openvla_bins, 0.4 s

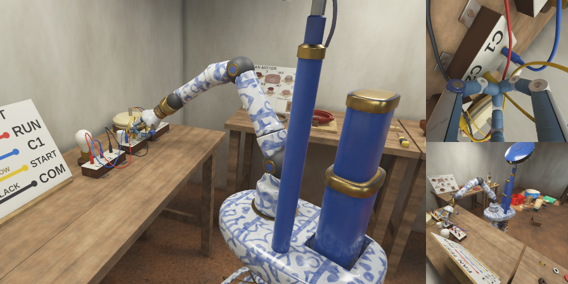R -348 -43 1286, -79 51 35, -59 -78 -21, 1, tips 0 -5 129, 8 5 133, -9 6 133. Base. Camera 542, 3 -92 -39

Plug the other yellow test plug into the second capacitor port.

128 119 124 128 128 128 8 128 117 132 143 136 136 113 137 136 128 128 128
